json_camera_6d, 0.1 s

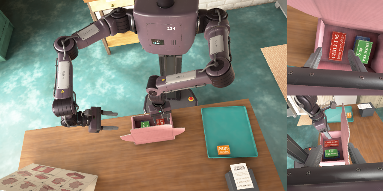R -134 121 990, 90 12 41, 10 87 -48, 59. L 101 136 1154, 16 68 71, -98 22 1, 62. Base. Camera 1207, -12 -47 -88
{"right": {"position": [-0.134, 0.121, 0.990], "rotation": [0.418, -0.477, -0.773, 0.103, 0.871, -0.481], "gripper": 0.059}, "left": {"position": [0.101, 0.136, 1.154], "rotation": [0.145, 0.697, -0.702, -0.976, 0.217, 0.015], "gripper": 0.062}, "base": [0.000, 0.000, 0.000]}

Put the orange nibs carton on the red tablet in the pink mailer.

{"right": {"position": [-0.135, 0.121, 0.990], "rotation": [0.419, -0.477, -0.773, 0.103, 0.870, -0.481], "gripper": 0.059}, "left": {"position": [0.153, 0.128, 1.153], "rotation": [0.187, 0.683, -0.706, -0.965, 0.262, -0.003], "gripper": 0.061}, "base": [0.000, 0.000, 0.000]}
